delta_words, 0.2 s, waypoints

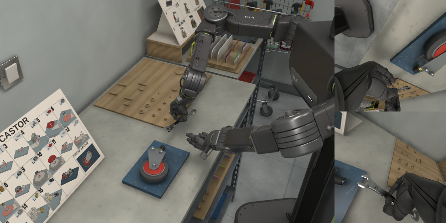R 48 859 1056, 15 96 -25, -65 29 71, 3, tips 14 27 91, 15 47 92, 6 38 52, -8 36 47, -19 35 43. L 79 827 932, -75 6 66, -31 -91 -28, 11, tips 13 -27 105, 20 -52 105, 5 -51 105, -9 -34 56, -18 -33 50. Base. Camera 938, 0 61 79, 100 0 0

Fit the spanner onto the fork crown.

R left 10 down 3 near 25 tipnear 1 cw 4 tipright 1 close 3t501510494i500494498m500500500r500500500l500500500 L right 1 down 10 away 3 tipnear 7 cw 8 tipleft 10 open 1t500500500i500500500m500500500r500500500l500500499 B500500500
